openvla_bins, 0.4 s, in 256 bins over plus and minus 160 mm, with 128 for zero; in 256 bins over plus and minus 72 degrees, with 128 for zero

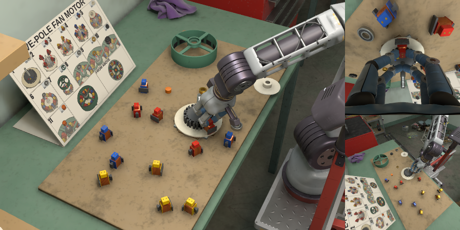R 100 2 1330, -21 41 89, -85 37 -37, 9, tips 18 -12 146, 18 13 146, -18 6 144, -18 -6 144. Base. Camera 1005, -1 -72 -70

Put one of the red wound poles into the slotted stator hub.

128 124 123 128 128 128 20 128 119 132 128 141 133 128 135 131 128 121 131 128 128 128
